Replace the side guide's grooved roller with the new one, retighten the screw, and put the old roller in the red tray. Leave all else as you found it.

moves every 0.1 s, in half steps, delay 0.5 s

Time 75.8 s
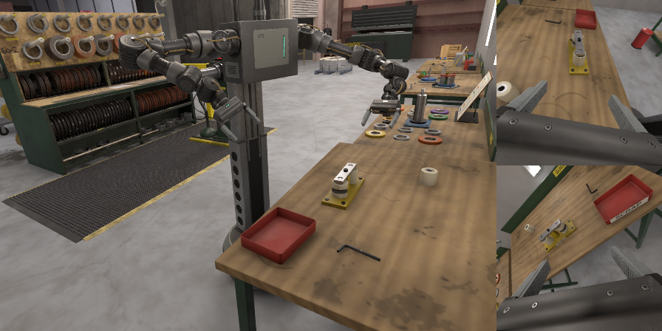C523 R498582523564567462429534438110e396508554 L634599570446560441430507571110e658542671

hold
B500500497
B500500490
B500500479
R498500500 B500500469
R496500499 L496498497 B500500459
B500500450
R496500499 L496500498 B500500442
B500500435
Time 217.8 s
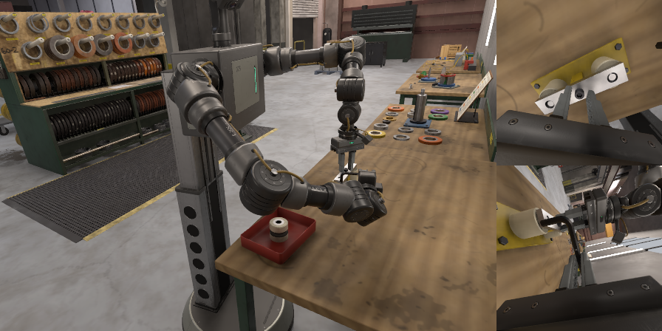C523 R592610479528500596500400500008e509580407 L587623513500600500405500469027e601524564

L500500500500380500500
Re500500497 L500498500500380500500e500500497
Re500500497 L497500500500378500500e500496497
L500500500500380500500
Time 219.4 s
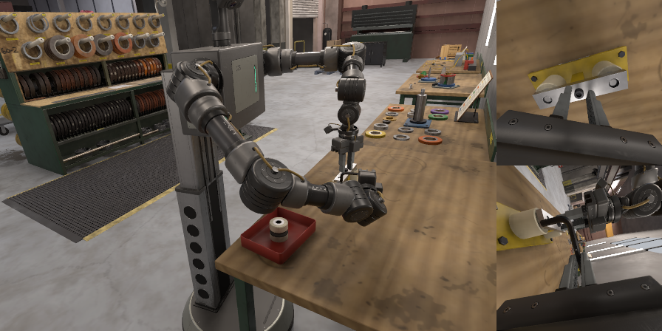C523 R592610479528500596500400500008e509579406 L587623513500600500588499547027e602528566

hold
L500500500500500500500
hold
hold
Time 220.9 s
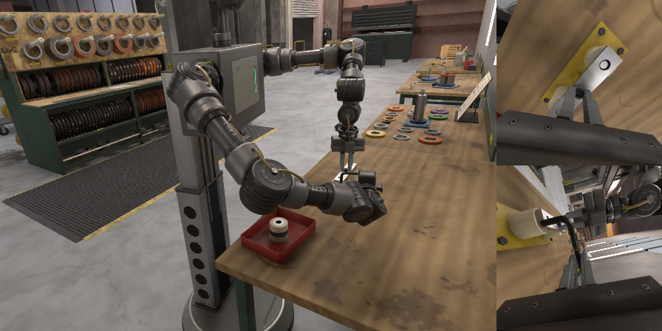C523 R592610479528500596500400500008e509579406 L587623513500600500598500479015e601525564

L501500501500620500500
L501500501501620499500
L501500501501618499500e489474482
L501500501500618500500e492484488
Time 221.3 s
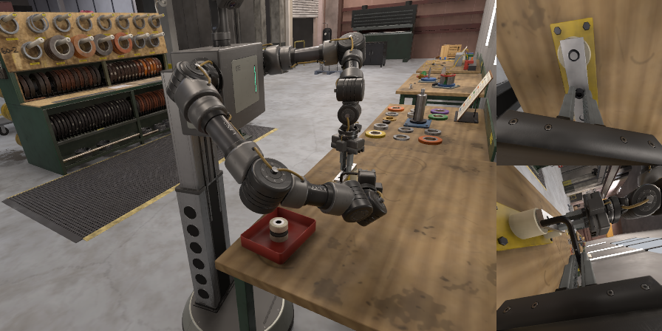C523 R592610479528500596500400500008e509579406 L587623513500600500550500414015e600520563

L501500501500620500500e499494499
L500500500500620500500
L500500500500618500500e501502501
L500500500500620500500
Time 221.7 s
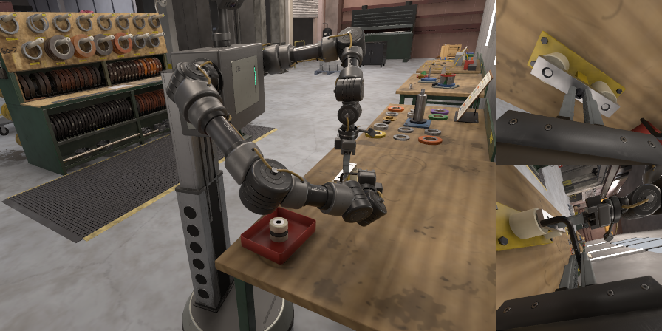C523 R592610479528500596500400500008e509579406 L587623513500600500479500402015e599516560

L500500500500620500500e503506506
L500500500500620500500
L500500500500620500500e503504506
L500500500500622500500
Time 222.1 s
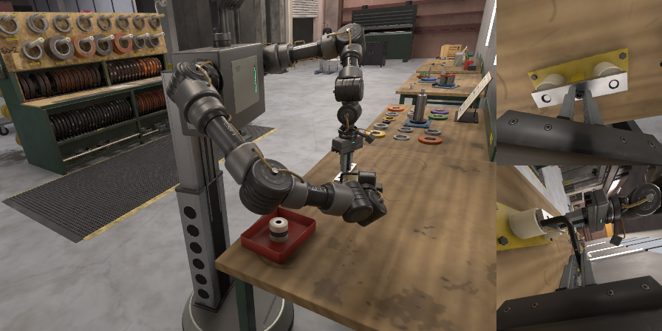C523 R592610479528500596500400500008e509579406 L587623513500600500409500458015e598513558

L500500500500622500500
L500500500500620500500
L500500500500614500500
L500500500500582500500
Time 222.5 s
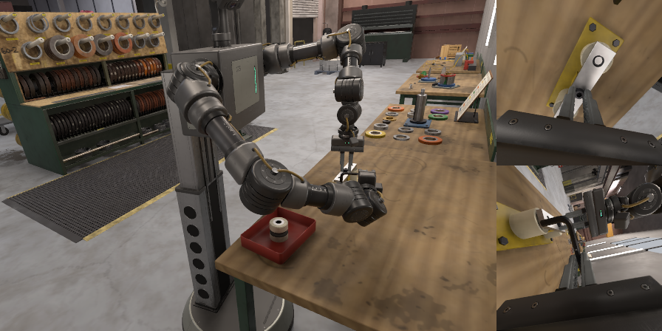C523 R592611479528500596500400500008e509579406 L587623513500600500404500529015e598514559

L500500500500546500511
L499500501500522500500
hold
L500498500500504500500
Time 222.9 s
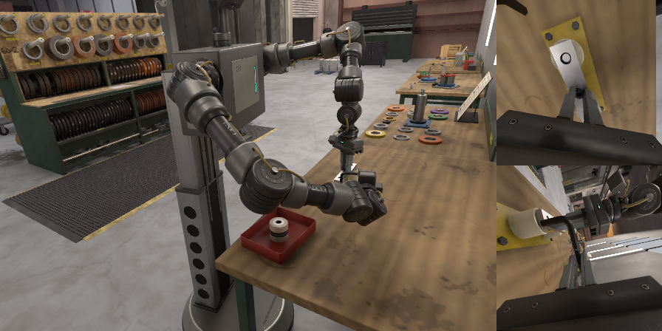C523 R592610479528500596500400500008e509579406 L587623513500600500458500591015e597512557

L500498500
hold
hold
hold
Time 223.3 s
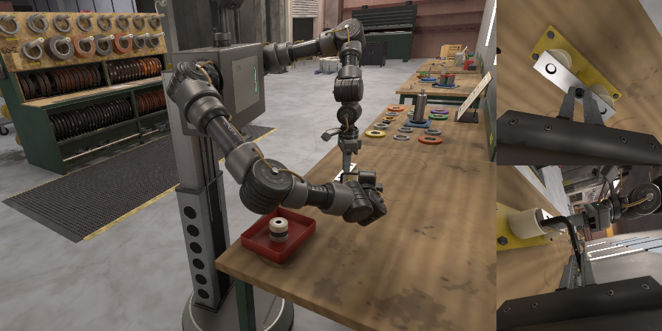C523 R592610479528500596500400500008e509579406 L587623513500600500505500600016e596510556

hold
L500500500500462500500
L500496500500432500500
L501474501501442501500
L503454503499474504507
L514458505493486510500
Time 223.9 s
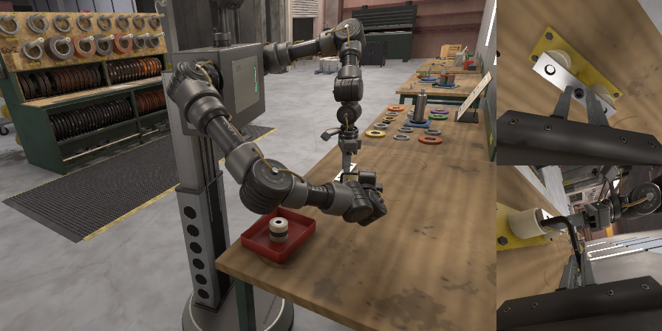C523 R592610479528500596500400500008e509579406 L587623513500600500509500600027e596509556

L526476510488484519510
L536494517485480525500
L539500517483478528507
L540500515481476529500
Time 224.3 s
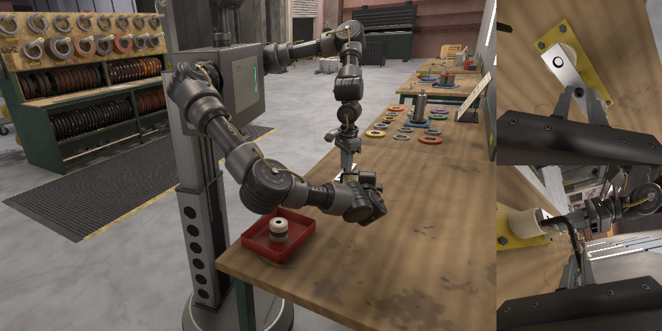C523 R592610479528500596500400500008e509579406 L587621513500600500477500597027e597510558

R502494504 L539498514481476529507
R511472529502498504500 L539496514483476528500
R525448558503498508500 L539496514483476528505
R534442581505496513500 L540498515481476526500
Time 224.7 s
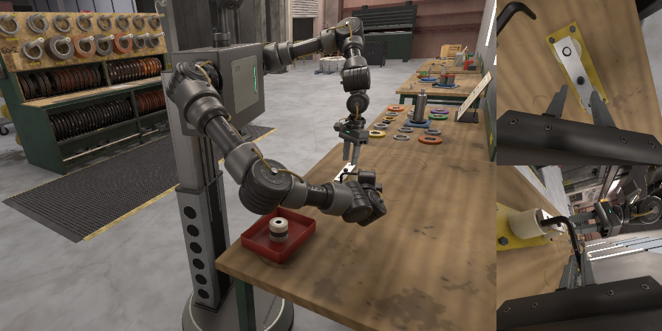C523 R592610479528500596500400500008e509579406 L591615515489599493466503594041e600509569

R540456589505496515500 L542498517481476526500
R542482593504496517500 L542496514483476528500
R539504590503496514500 L540496513483478528500
R531526572503498511500 L540496513483476528500
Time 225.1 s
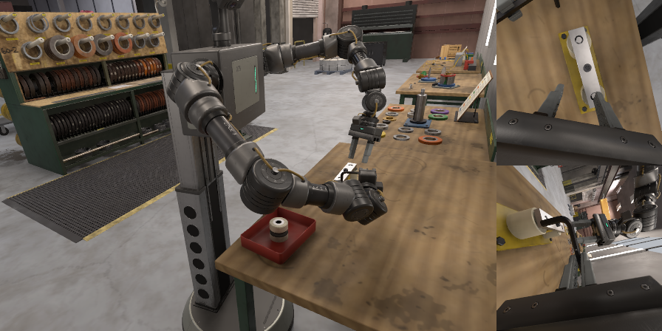C523 R593609481528500596501400500008e510579407 L599615518472593478449505586055e604515585

R522540550503500508500 L539496511484478526500
R509544525500500506500 L524498509489486517500
R503540508 L509498502495494506500
R500530497
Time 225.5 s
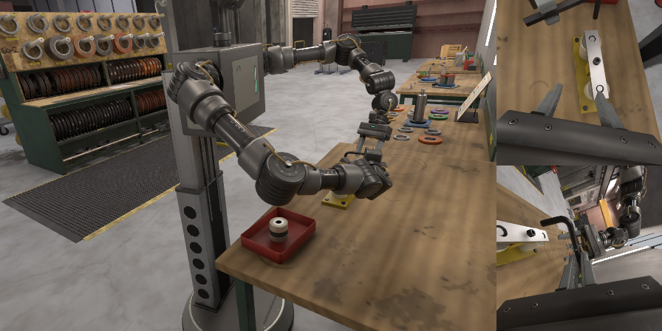C523 R600600498525500597511401497008e519579415 L608614521461583461435505576060e605523596

R497522497
hold
hold
hold
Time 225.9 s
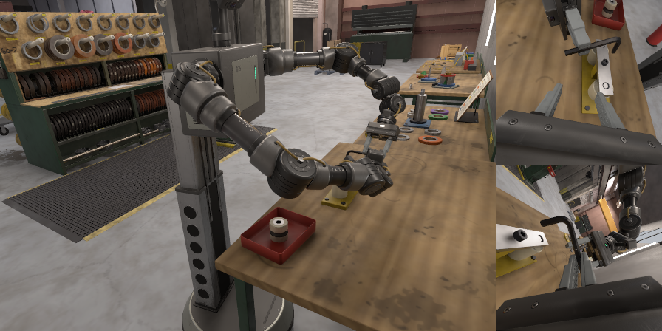C523 R605606509524499597517402495008e526582427 L615614523454572448425500566060e605531602

R500500500
hold
hold
L500500500
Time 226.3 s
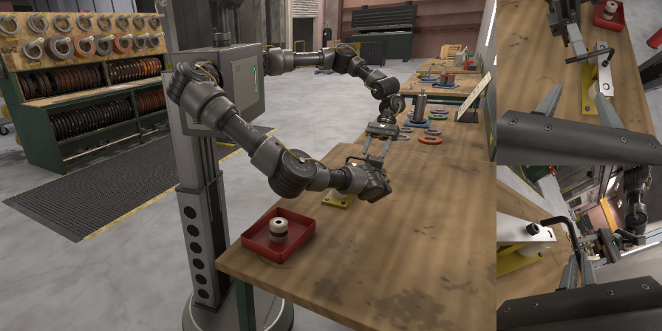C523 R605612509524500597517402496008e527583429 L615614523454571446424500565060e604531603

R499502499500502500500
R497510497500508500500
R497514494500510500500
R498514496
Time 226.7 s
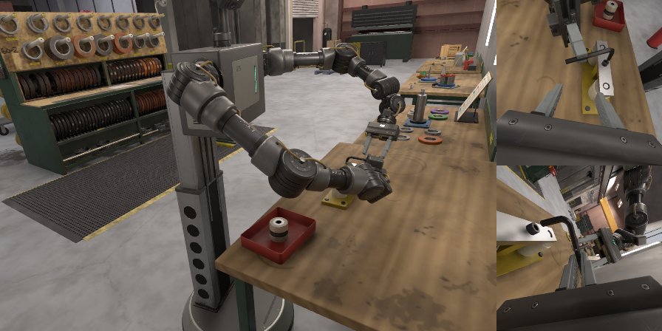C523 R605612509524500597517402496008e527583429 L615614523454571446424500565060e604531603

R500508497
R501506501
R503504500
R503502500498500496500
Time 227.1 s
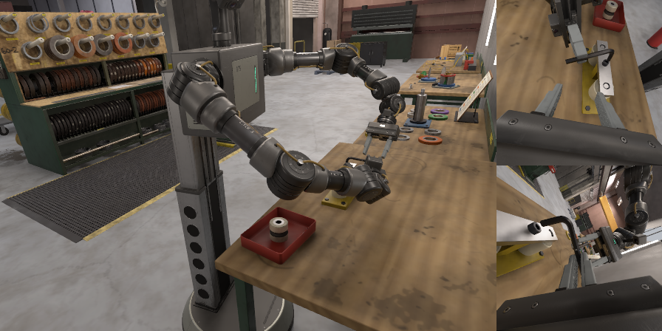C523 R605613509527500596517402496008e526584428 L615614523454571446424500565060e605531603

R503498497497502492500
R500494497495506487500
R498492496494508486500
R497492494495512485500
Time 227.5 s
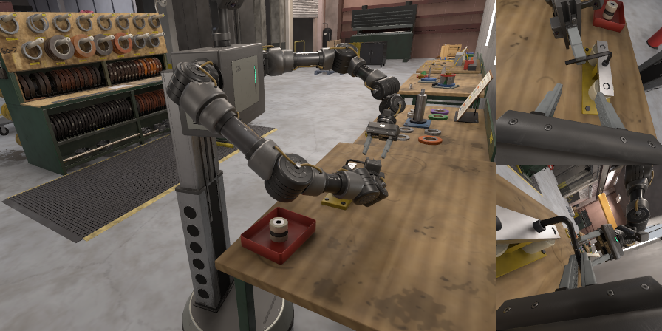C523 R605614509528500596518402495008e524586428 L615614523454571446424500565060e605531602

R495494493495512485500
R494494492495512485500
R493496493494512486500
R493498493495512493500e475508480
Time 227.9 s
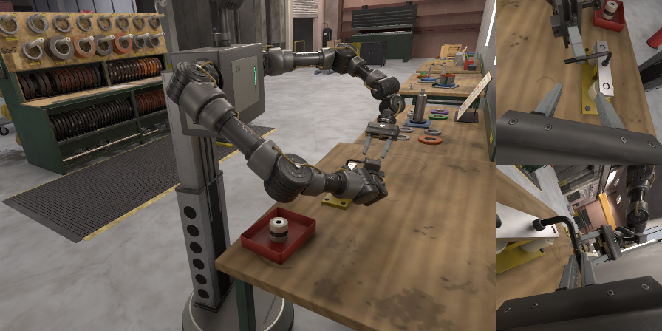C523 R605614509529500596514401496008e524586428 L615614523454571446424500565060e605531602

R494502492497512497500
R495500493500512500500
R495500493500512500500
R495498493500512500500
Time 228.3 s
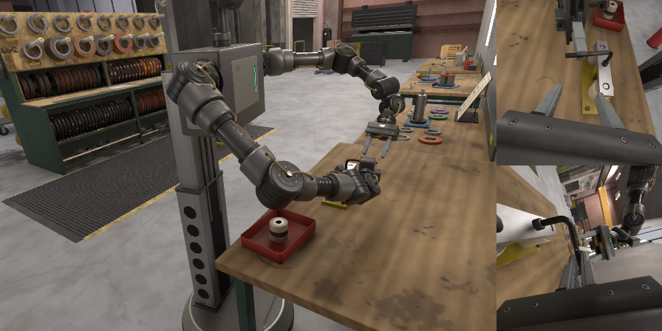C523 R604612507538500593503400499008e518588424 L615614523454571446424500565060e604531603

R495500493500510500500
hold
hold
hold
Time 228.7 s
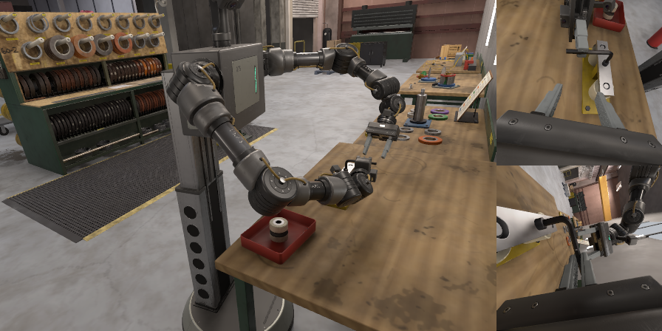C523 R603612506546500589501400500008e513591421 L615614523454571446424500565060e605531603

R501502501500496500500
R502504504500492500500
R502506504500490500500
R502504504500492500500
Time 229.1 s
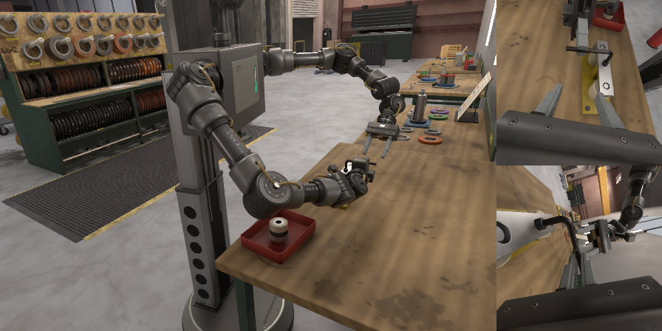C523 R603612505551500586500400500008e510593420 L615614523454571446424500565060e605531603

R500502500500500500500
R497500497499508499500
R495500493499514499500
R495500493499514499500
R495502493500514500500
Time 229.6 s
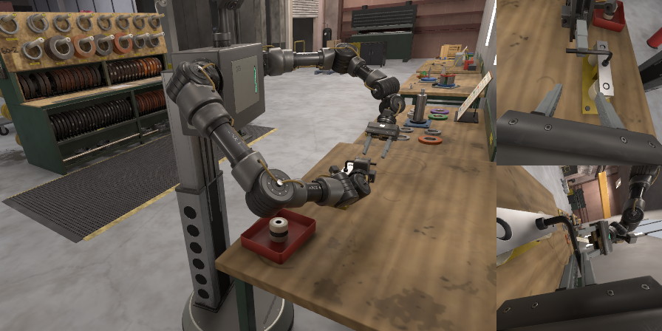C523 R603613506547500588500400500008e512592421 L615614523454571446424500565060e605531603

R494502492500514500500
R493502490500514500500
R493502490499514501500
R493502490500514503500
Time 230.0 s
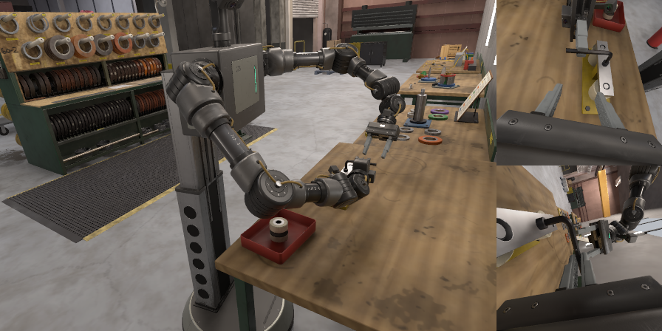C523 R603613505550500587500400500008e510593421 L615614523454571446424500565060e605531602

R493502490500514503500
R493502490500514500500
R491502489500514500500
R491502489500514500500
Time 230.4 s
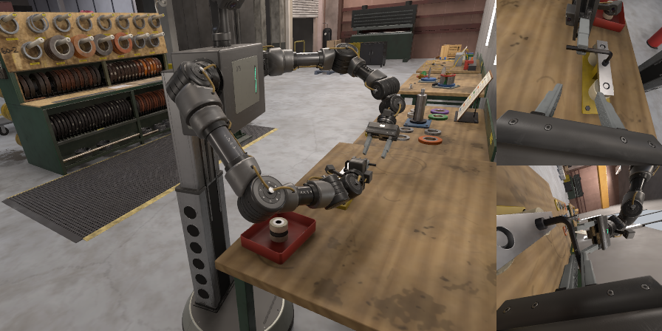C523 R602612504557500582500400500008e506596420 L615614523454571446424500565060e604531603

R491502489501514501500
R491502492
hold
hold
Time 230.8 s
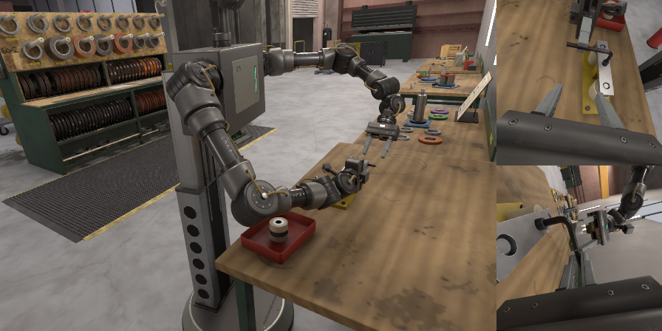C523 R602612503564500577500400500008e501599420 L615614523454571446424500565060e604531603

R497502500499490501500e517484491 L515474516500500500515
R502502504499480501500 L528450534500500500520
R502502504499482501500 L540436545
R500500503500492500500 L536442544
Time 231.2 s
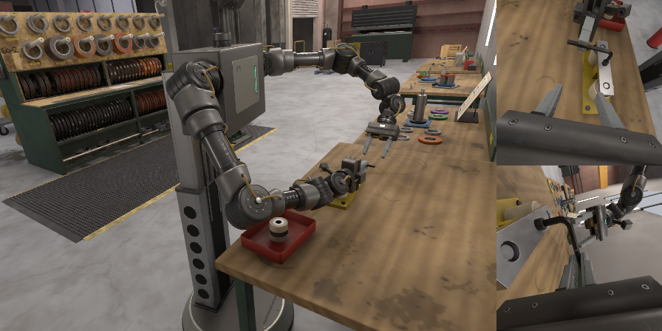C523 R601612502571500571500400500008e498601421 L615614523454571446424500565060e604531603

R499498501 L525462529
R499494501 L509484514
R500488503
R499480501
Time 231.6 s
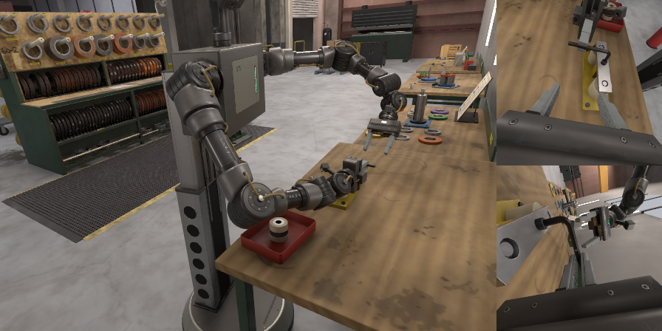C523 R601613502567500575500400500008e500599420 L618609526454571446424501565075e604528604

R499464501
R499452499499500501500
R497454486493500505500
R493470466486500512500
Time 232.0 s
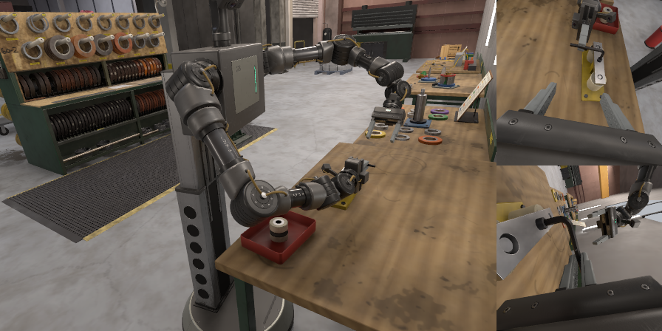C523 R601612503564500577500400500008e502598419 L623601532454571446424500565080e604523607

R489488447480502519500e499444442 L500500497
R483504436473502524500
R482512431468502525500
R482516429467502527500
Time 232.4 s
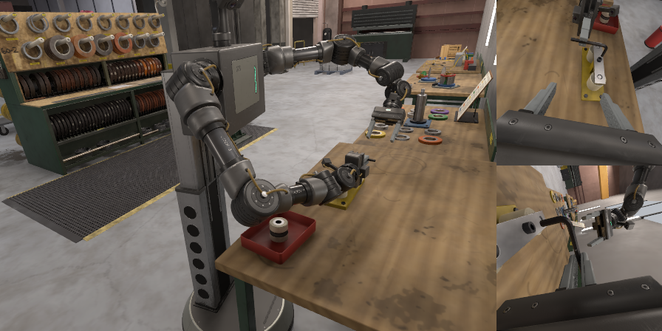C523 R601606503564501577501400501008e502596417 L623601533454571446424500565080e604522607

R482518429469502528500
R482520429469502528500
R482522429470502527500
R480524427467502527500e516436474
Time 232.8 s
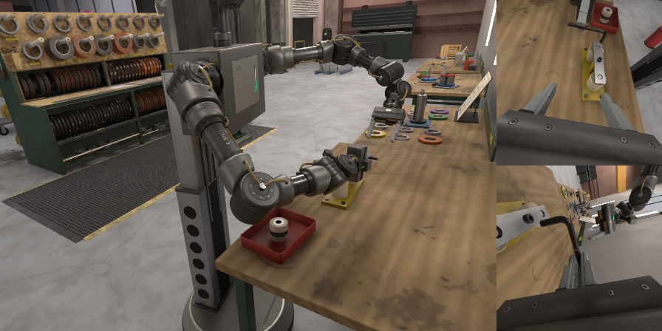C523 R599603494564518575512402514008e502586407 L623601532454571446424500565080e604522606

R479526429467502527500e519438479
R480526427467502527500e521442486
R479530426469504528500e522450493
R479532426469504528500e524454498
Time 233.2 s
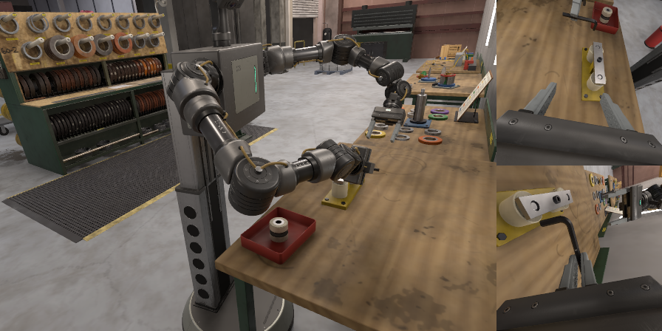C523 R595607479559546567530411534008e503573398 L623601532454571446424500565080e604522606

R479534426470502527500
R479534426470502527500
R476538426467502527500
R477540427467502527500
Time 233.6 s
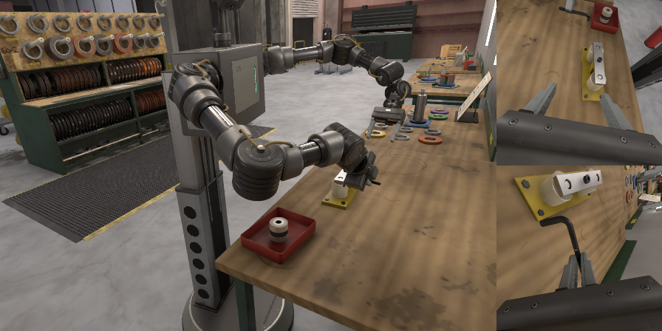C523 R591612465549569553546428552008e506561394 L623601532454571446424500565080e604523607

R477542427467502527500
R479542426469502528500
R479544426467502527500
R477548430470502527500e542482531
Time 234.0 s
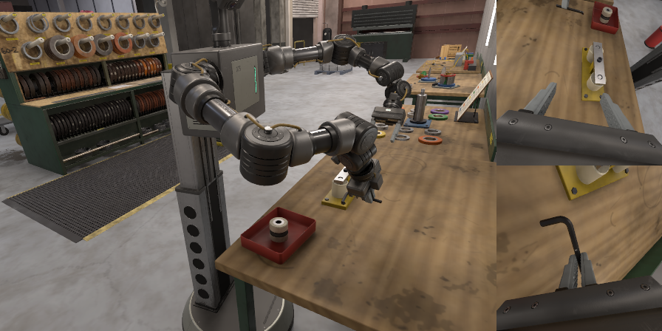C523 R587619449535587535559450564008e510553394 L623601532454571446424500565080e604523607

R481552447477502519500e535486527
R489552465485502511500e528502523
R495554485492500506500
R498548496
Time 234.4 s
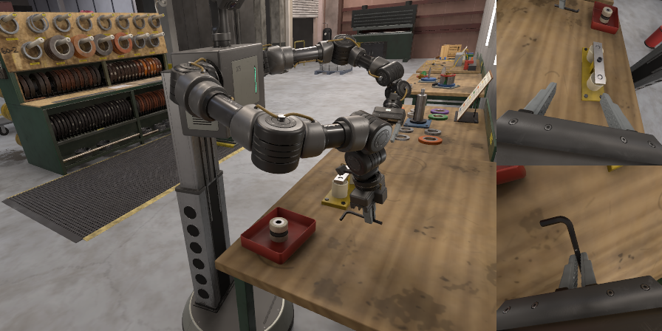C523 R583626436521596517566474570008e517550397 L623601532454571446424500565080e604523607

R500538500500500500500
R499526501
R500512500
hold
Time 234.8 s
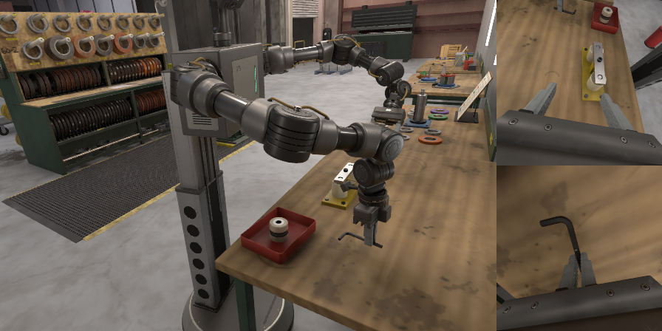C523 R579637423504600497569499572008e524548403 L623601532454571446424500565080e604523607

hold
hold
L499500499
R500500500500500500522
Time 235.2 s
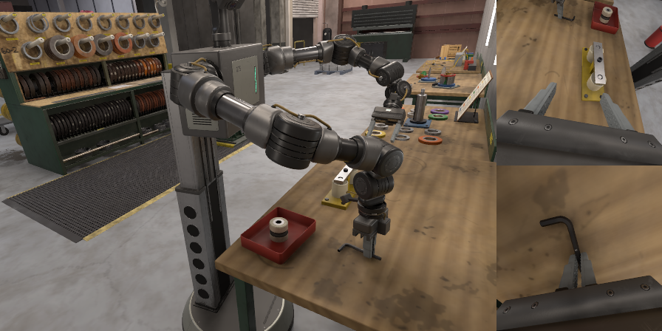C523 R579645422503600496569500572008e525552405 L623601532454571446424500565080e604523607

hold
hold
hold
R499496501500500500504
R499468501
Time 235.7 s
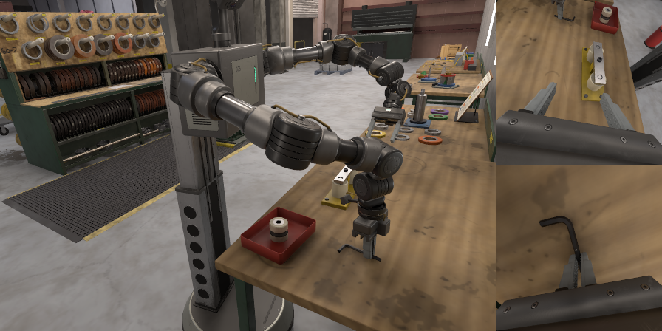C523 R579646422503600496569500572008e525553405 L623601532454571446424500565080e604523607

R500436500499500499516
R501410499e494444480
R500402500500500500532e502424486
R500394500e507396490
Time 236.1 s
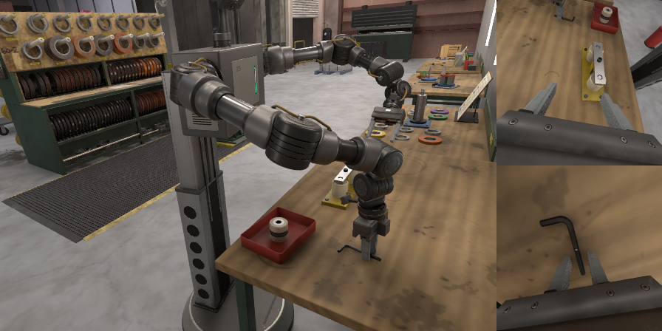C523 R579646422503600496569500572030e525553405 L623601532454571446424500565080e604523607

R500398500e504394493
R500432500e500428494
R499472501
hold
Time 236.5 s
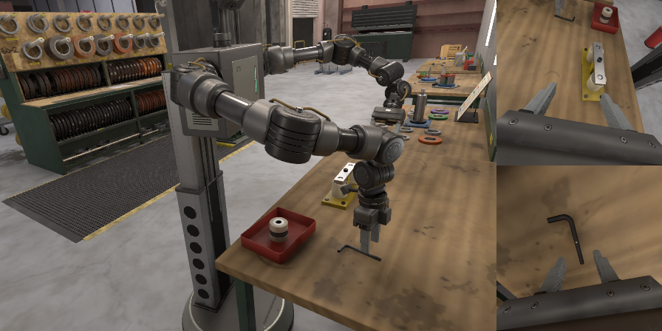C523 R579635422504600496569500572050e524547403 L623601532454571446424500565080e604523607

R500502497
hold
hold
hold
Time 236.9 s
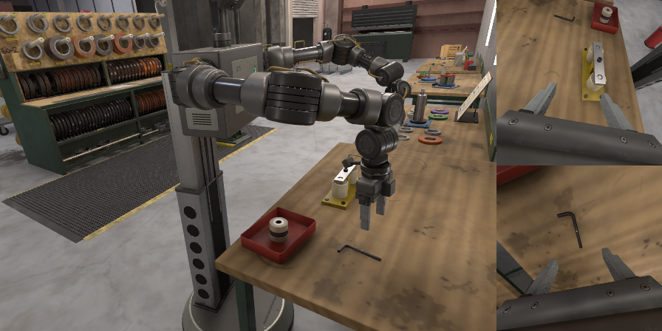C523 R579616422504600496569500572080e524528401 L623601532454571446424500565080e604523607

hold
L500500500
hold
hold
